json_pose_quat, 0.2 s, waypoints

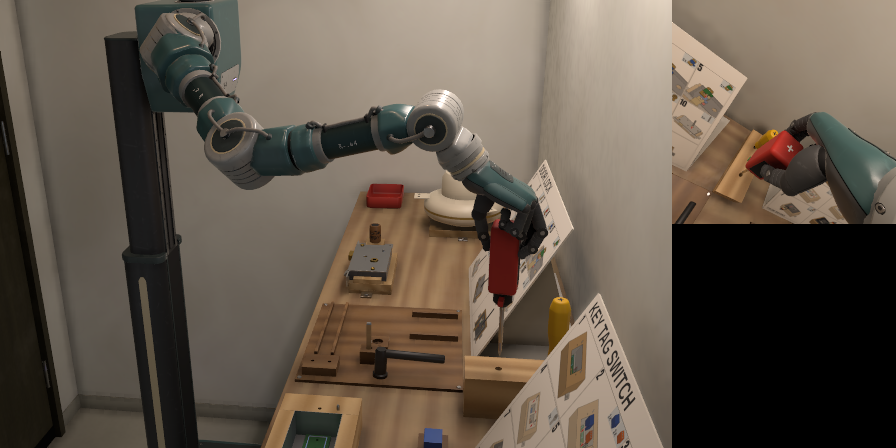R 666 -483 272, 2 3 -100, 100 0 2, 34, tips 29 22 124, 22 72 125, 5 70 125, -10 43 56, -22 42 51. Base. Camera 578 -1538 693, -15 93 -35, 99 15 -2
{"arm": {"position": [0.666, -0.483, 0.272], "rotation": [0.003, -0.708, -0.706, -0.015], "gripper": 0.034, "thumb": [0.029, 0.022, 0.124], "index": [0.022, 0.072, 0.125], "middle": [0.005, 0.070, 0.125], "ring": [-0.010, 0.043, 0.056], "little": [-0.022, 0.042, 0.051]}, "base": [0.000, 0.000, 0.000]}

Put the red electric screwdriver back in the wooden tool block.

{"arm": {"position": [0.666, -0.483, 0.274], "gripper": 0.019, "thumb": [0.026, 0.051, 0.114], "index": [0.022, 0.057, 0.121], "middle": [0.006, 0.056, 0.119], "ring": [-0.011, 0.042, 0.056], "little": [-0.021, 0.041, 0.051]}}
